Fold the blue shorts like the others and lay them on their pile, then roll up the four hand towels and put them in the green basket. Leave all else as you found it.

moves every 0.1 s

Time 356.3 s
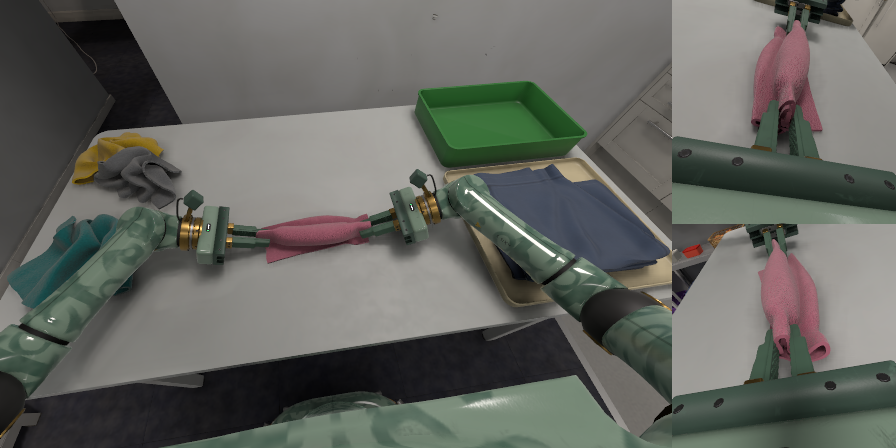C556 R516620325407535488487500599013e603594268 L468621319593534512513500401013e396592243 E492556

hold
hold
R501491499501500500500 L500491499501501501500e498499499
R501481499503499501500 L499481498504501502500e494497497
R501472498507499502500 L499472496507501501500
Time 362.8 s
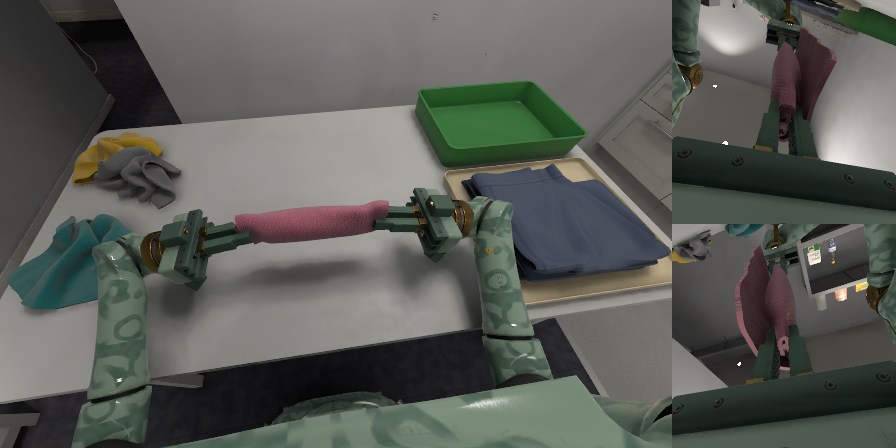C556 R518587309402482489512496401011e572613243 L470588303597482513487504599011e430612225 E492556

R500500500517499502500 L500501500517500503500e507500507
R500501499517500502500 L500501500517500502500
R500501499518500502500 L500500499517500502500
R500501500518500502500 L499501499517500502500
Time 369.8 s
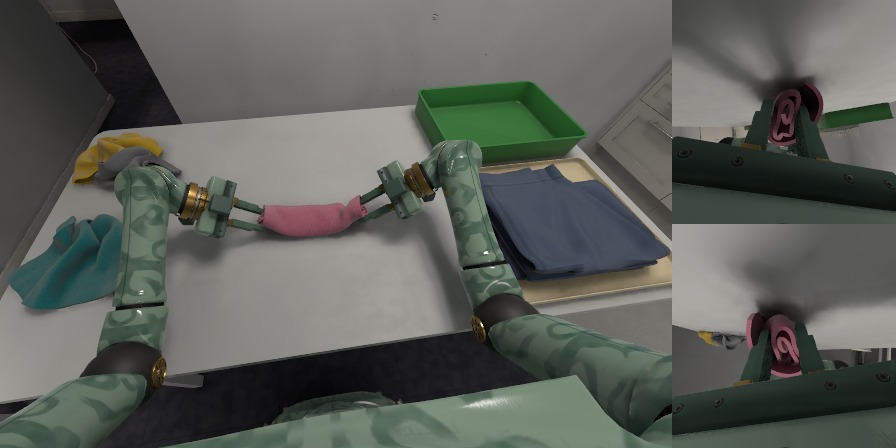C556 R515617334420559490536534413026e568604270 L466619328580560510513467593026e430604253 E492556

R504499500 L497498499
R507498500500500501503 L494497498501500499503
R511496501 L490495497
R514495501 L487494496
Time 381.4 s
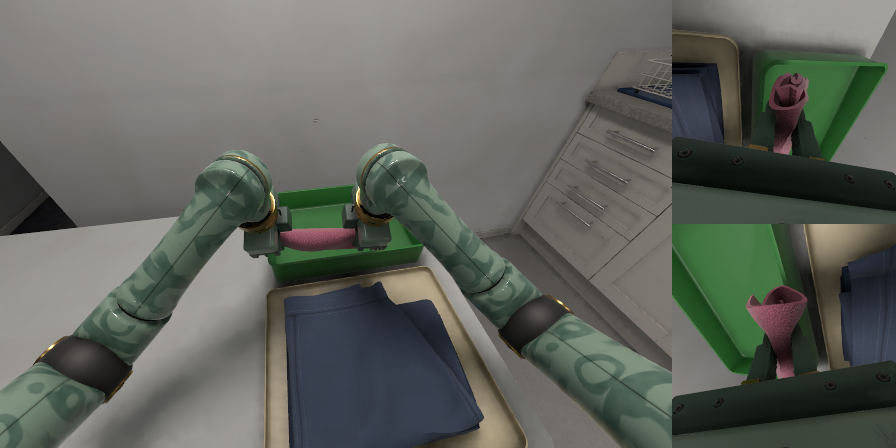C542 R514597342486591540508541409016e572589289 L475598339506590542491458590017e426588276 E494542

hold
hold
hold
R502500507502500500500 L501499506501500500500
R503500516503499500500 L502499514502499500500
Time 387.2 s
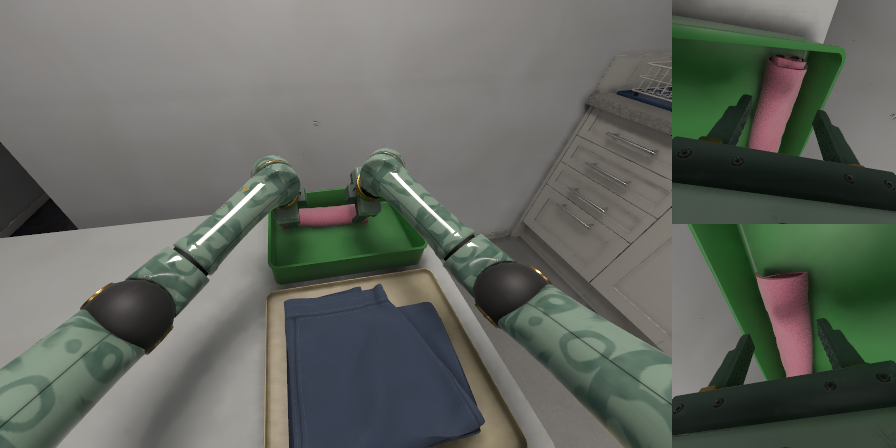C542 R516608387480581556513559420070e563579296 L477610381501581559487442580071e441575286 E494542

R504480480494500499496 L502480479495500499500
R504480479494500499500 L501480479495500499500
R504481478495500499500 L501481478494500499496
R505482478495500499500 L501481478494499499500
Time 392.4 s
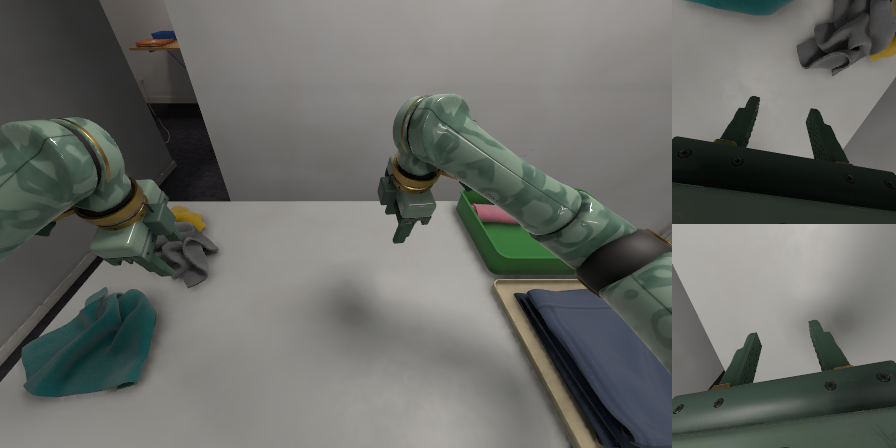C542 R532585341497597525510525404056e596564297 L434587321498597525490475596055e390565265 E494542

B498562515
B498559515
B498557514
B498554513
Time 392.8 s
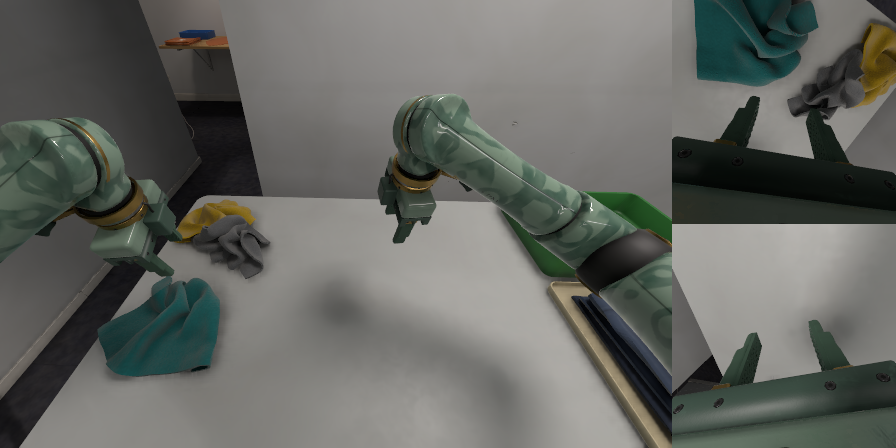C542 R532585341497597525510525404056e595564297 L434587321498597525490475596055e389565265 E494542

B498549512
B499545511
R501499500500501500500 L502499500 B499541509
B499536508
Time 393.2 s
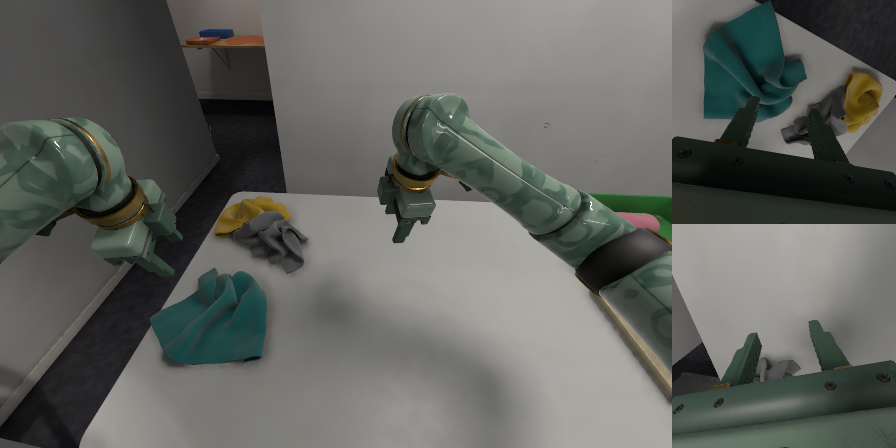C542 R531585341498597525509525404056e594563297 L434587321498597525490475596055e388565264 E494542

B499531508
B499526507
R501500499 B500521505
B500515503
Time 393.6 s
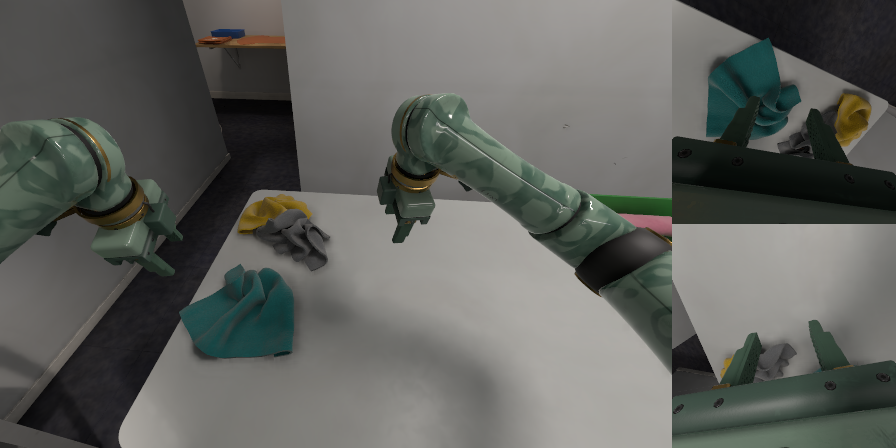C542 R531585341498597525509525404056e593563297 L434587321498597525490474596055e387565264 E494542

B500509502
hold
hold
hold
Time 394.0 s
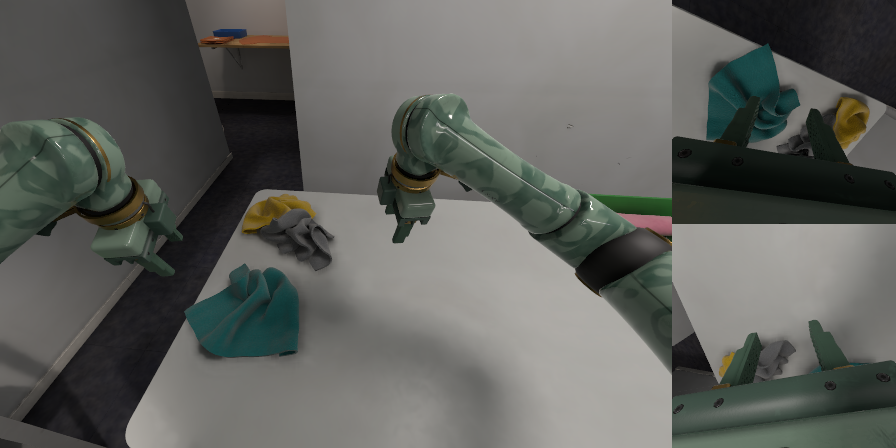C542 R531585341497597525509525404056e591563297 L434587321498597525490475596055e386565264 E494542

E509502
E530507
E551511
E557512
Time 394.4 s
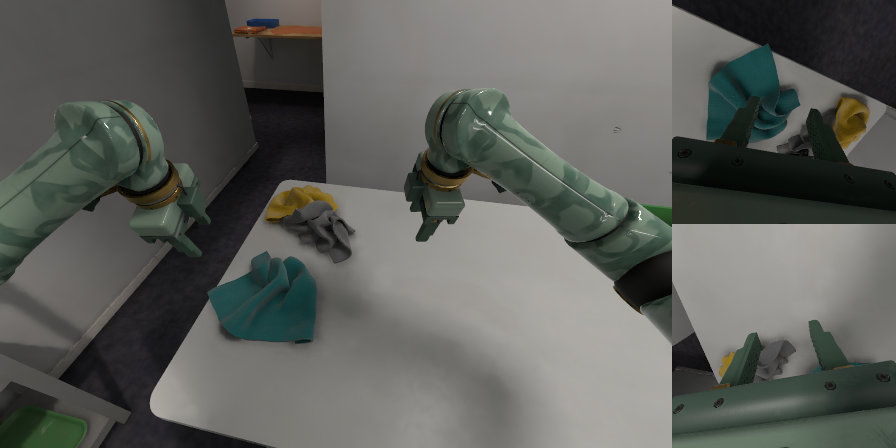C543 R546585336501597525496525403056e600563285 L447586330501597525503475597055e392564279 E502544

E542509
hold
hold
hold
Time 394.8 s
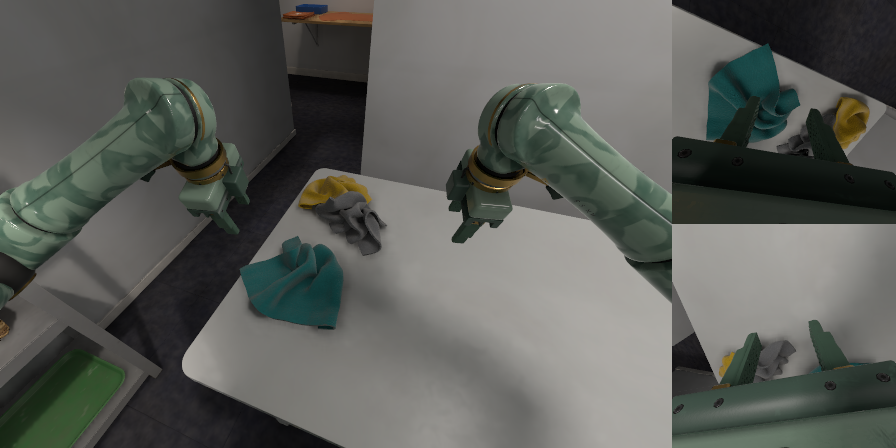C545 R558584331503597525486525404056e606562275 L459585336504597525514475596055e399563291 E508545

hold
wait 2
R497500505500502501497 L509499500500497498500
R495500512500504503496 L520500501500494496497
R492500520501506506500 L531501503500490495500
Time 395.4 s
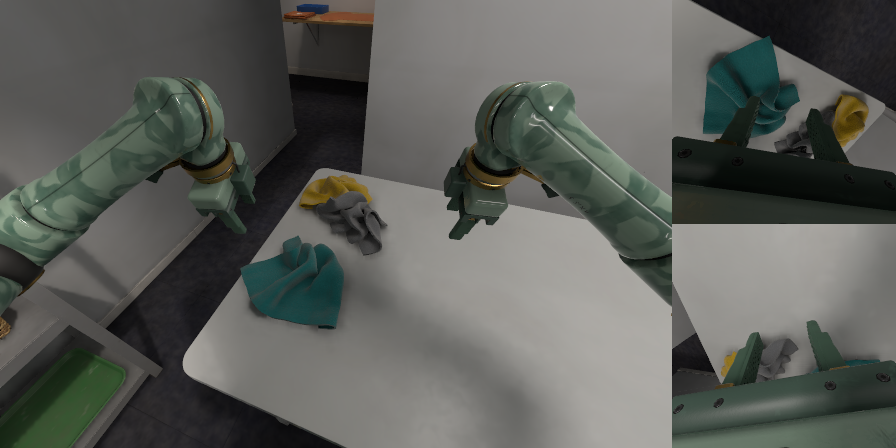C545 R557584333502597524483524405052e604562276 L463585336505597525509474596055e401563293 E508545

R490501525501507507500 L539501505500487493500
R489502526501508508500 L541501505500486492497e530505514
R489503525501509508496 L539502504500486492495
R489504524501509507500 L537503504500486492500
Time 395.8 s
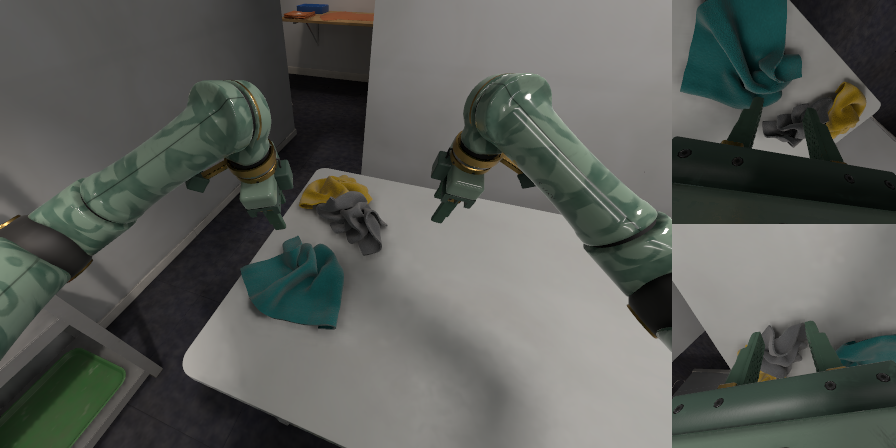C545 R553585344494597525469522408048e596565280 L480587338510596526486475596047e413564299 E508545

R489505523502509507497e480509506 L536504505501486492497
R490505522502508508500 L534505505501485492500
R490506521501508508500 L532506505500485492500
R490507520501509508500 L530506505500486491500e524511502
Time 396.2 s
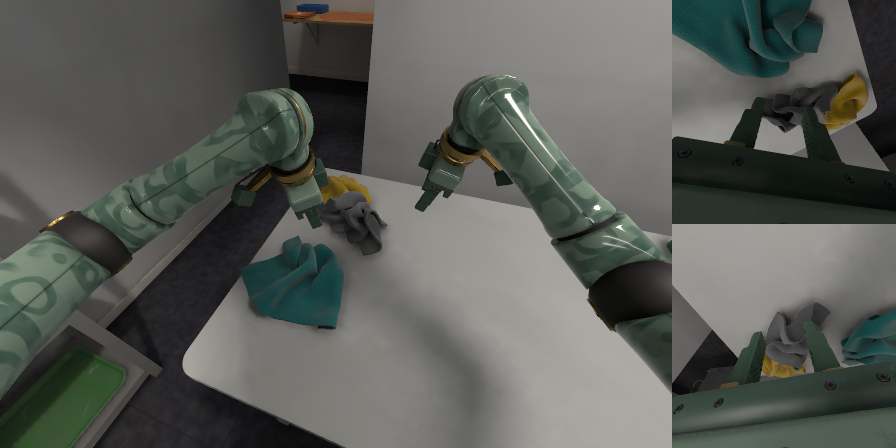C545 R548588354486595527455518412045e588567282 L494589340514595529463478590044e424566302 E508545

R490507520502509507496 L528507505500486491496e523513500
R490508519502509507500 L526508506501486492500
R491509517502509508500 L524509507501486492497
R491510516501509508500 L522510506500486492500
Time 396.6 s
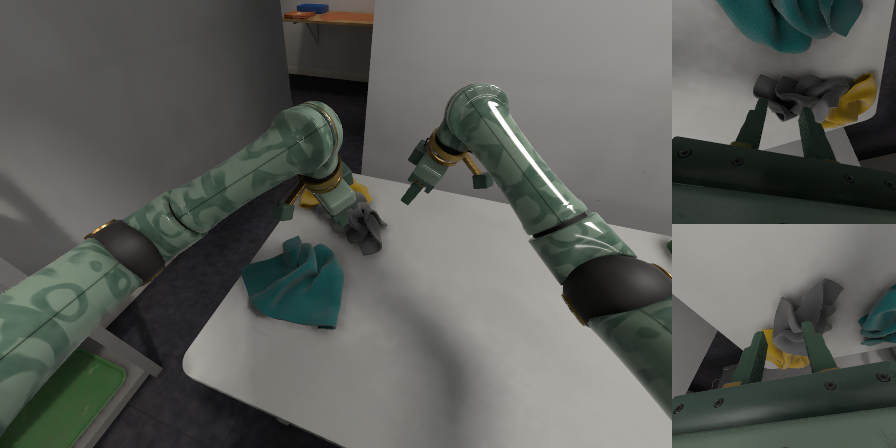C545 R544591363479593530442513419041e582568284 L506592343519593532443484580037e433571302 E508545

R491510516501508508496 L519510507500485492500
R491511515502508508500 L517511507500485492500
R491512513502509508500 L516512507501486492495
R491513512501509507500 L514513508501486492500
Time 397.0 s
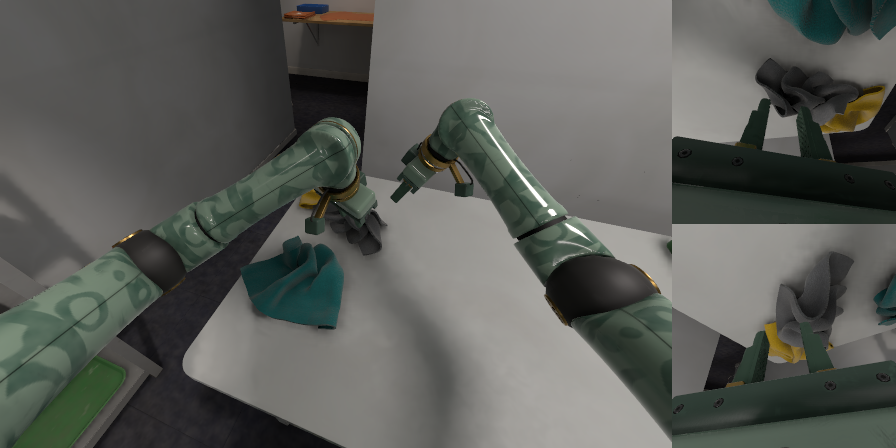C545 R540596369472590534432507427037e578569285 L514597346522591536425492566032e440575301 E508545

R491513512501508507496 L512514508500486492500
R491516511501507506500 L509516508500488493500
R493520510501506505500 L507520508501492495500
R493529508 L506529508501496498500
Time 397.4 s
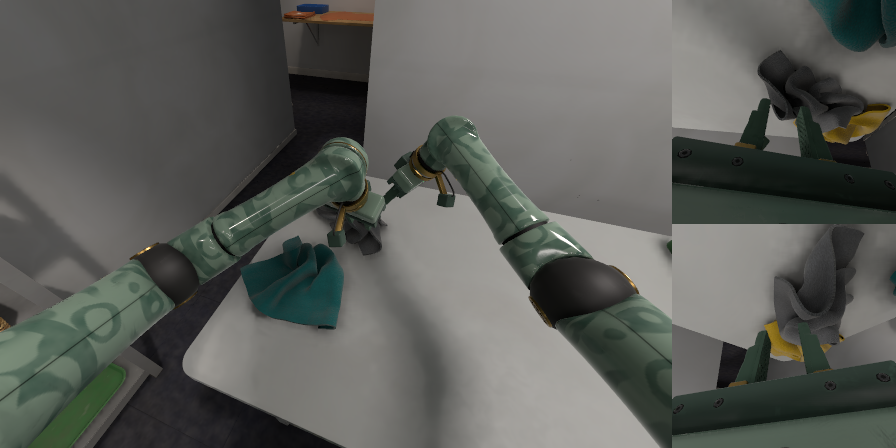C545 R537604374468587537424500435033e574570285 L518604350524589540415500552032e443579298 E508545

R494536506 L505537507
R495533504 L502534506
R497524503 L500525504
R498512501 L500512501
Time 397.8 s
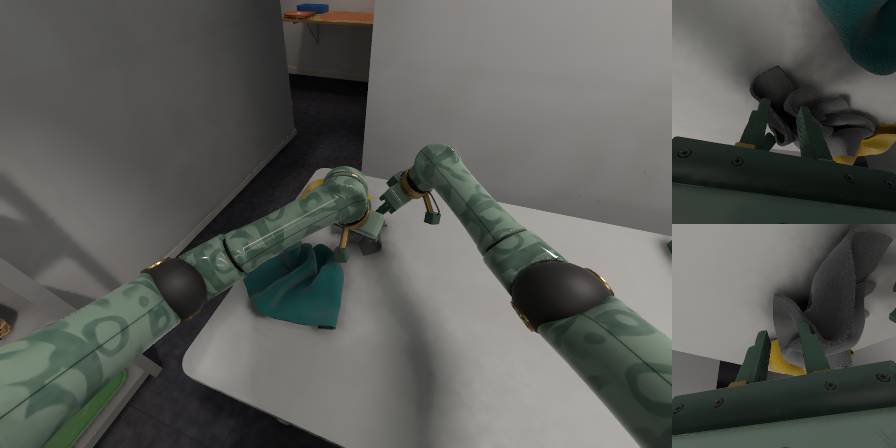C545 R535617377468587538424500435033e569572285 L520618353524588540414500551032e445584295 E508545

hold
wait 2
L499500500
hold
R500501499 L501501498
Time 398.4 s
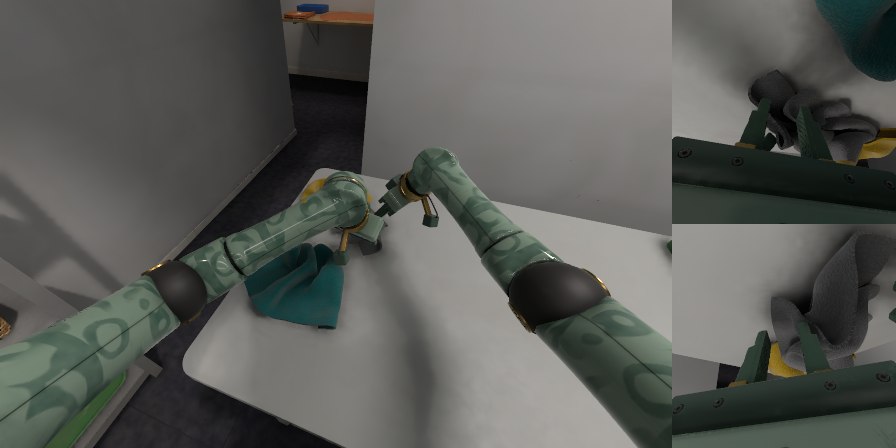C545 R535618377468587538424500435033e568572285 L520619353524588541414500551032e445584295 E508545

R500502499 L504502496
R501505499 L506505495500499499500
R501508499 L507508495
R500510500 L506511496
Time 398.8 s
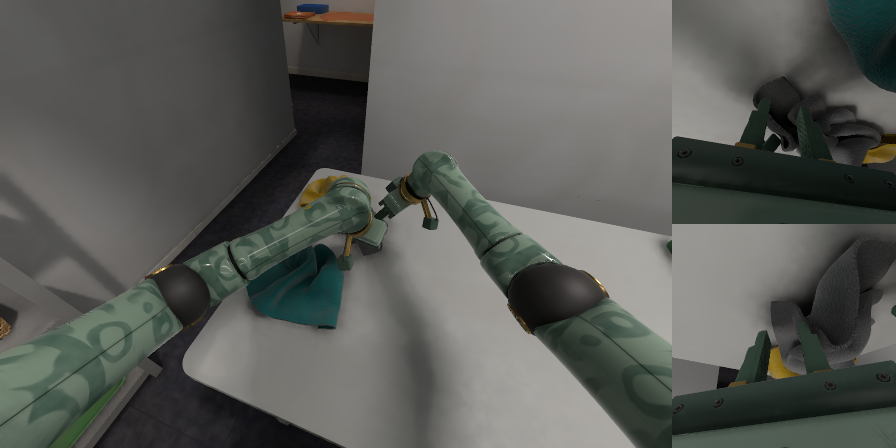C545 R535620377468587538424500435033e568573285 L522622351524588541414500550032e446586294 E508545

R498511502 L504512499
R497510503 L502511501
R497508502 L502508503
R498504502 L502504502
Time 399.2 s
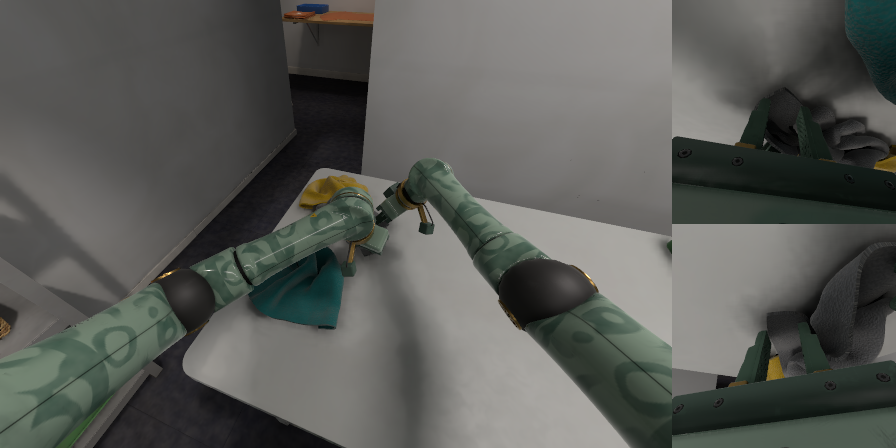C545 R534625378468587538424500435033e565571285 L524626352524588541414500550032e448587293 E508545

R499501501
hold
hold
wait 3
L499500500
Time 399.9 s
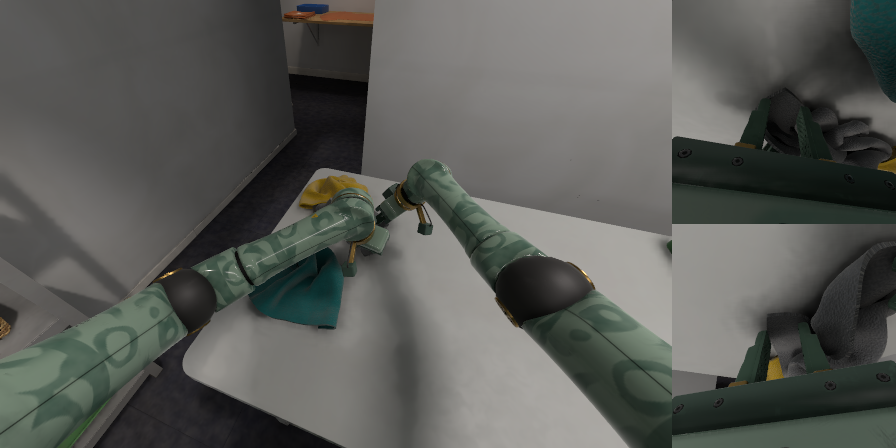C545 R534625378468587538424500435033e564570286 L524627352524588541414500550032e448587293 E508545

hold
hold
hold
R500500499
R500501499 L500501500
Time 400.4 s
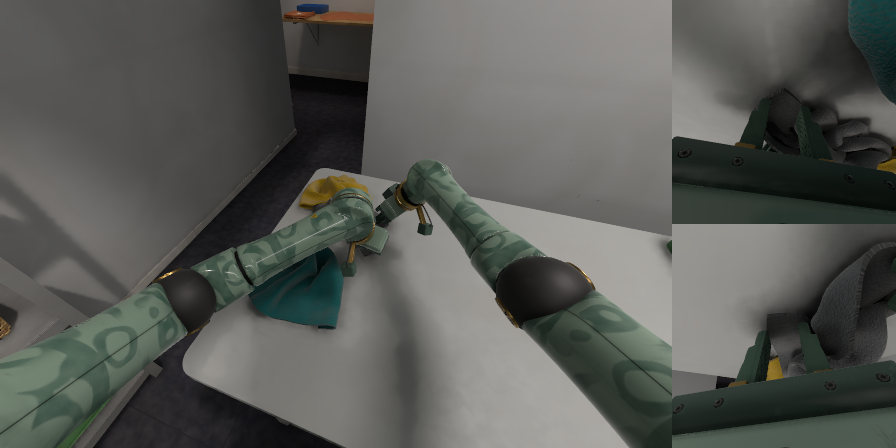C545 R534626378468587538424500435033e564570286 L524627352524588541414500550032e448587293 E508545

R500502499 L500502500
R500502500 L500502499
R500502500 L500502499500500500497
R500502500 L500503499
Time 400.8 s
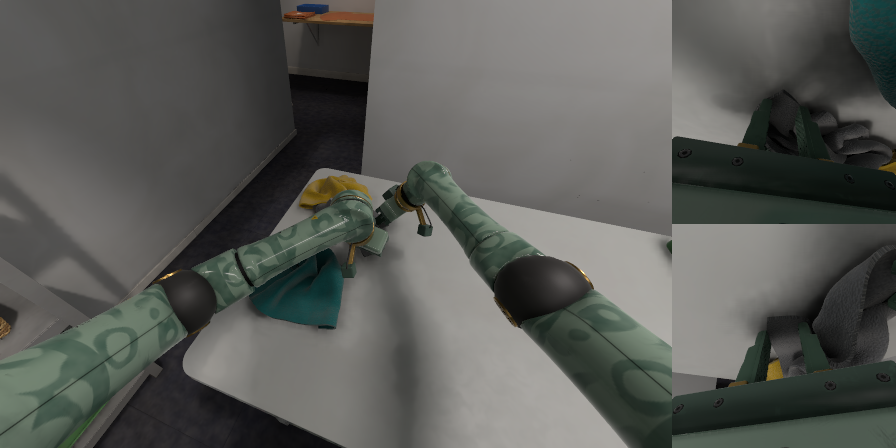C545 R534627378468587538424500435033e563570286 L524628352524588541414500550029e448587293 E508545

R500502499500500501495 L500503500500500500497
L500503500
R500502499500500500500
L499503500
